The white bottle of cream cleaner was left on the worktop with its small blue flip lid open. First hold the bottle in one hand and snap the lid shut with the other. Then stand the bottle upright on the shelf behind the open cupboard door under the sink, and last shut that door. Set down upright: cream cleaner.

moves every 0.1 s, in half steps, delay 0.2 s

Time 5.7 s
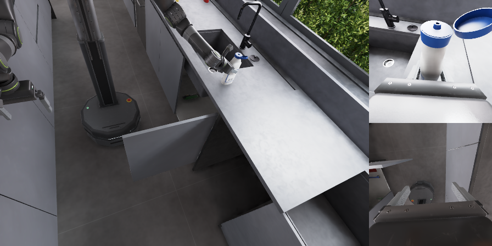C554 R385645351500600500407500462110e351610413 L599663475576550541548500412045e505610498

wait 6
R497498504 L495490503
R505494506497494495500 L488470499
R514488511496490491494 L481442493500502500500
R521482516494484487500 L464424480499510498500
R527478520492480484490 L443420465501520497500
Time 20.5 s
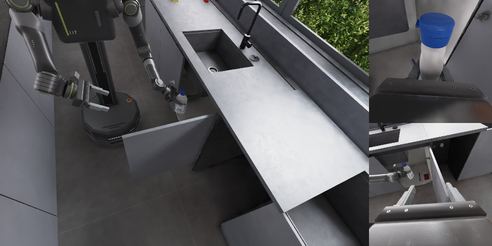C554 R441659386582554520523501403080e363676421 L534749475585548480479498402045e456700548

R496534502e501536497 L496532502e501540497
R496536502e501536497 L496532502e499540498
R496538502e501538497 L496534500e501540497
R496540502e502540499 L498538501e500542496
R496540502e502540499 L498538501e501542497
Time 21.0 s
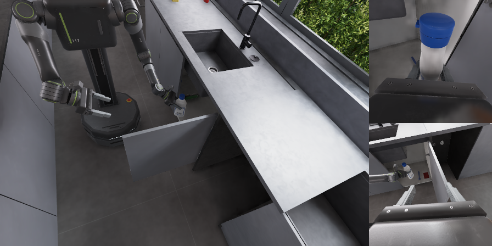C554 R441670386582554520523501403080e363687421 L534760475585548480479498402045e456711548

R496540502e502540499 L498534501e501542497
R496538502e501538497 L496532500e501542497
R496538502e501538497 L496534502e501540497
R496538502e502538499 L498536501e501540497
R496538502e501538497 L498534501e501540497
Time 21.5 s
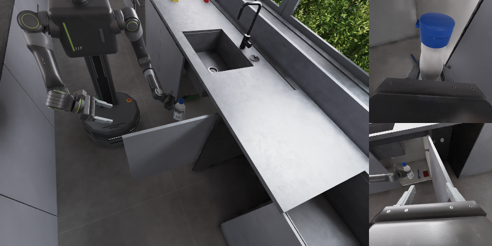C554 R441682386582554520523502403080e362698421 L534772475585548480479498402045e456723548

R496534502e503536496 L497530499e502540499
R496530500e502534495 L498526501e501540502
R496526500e503530492 L498522501e501538502
R498520501e503522496 L498516501e500528500
R499512503e504512498 L498508501e501516497
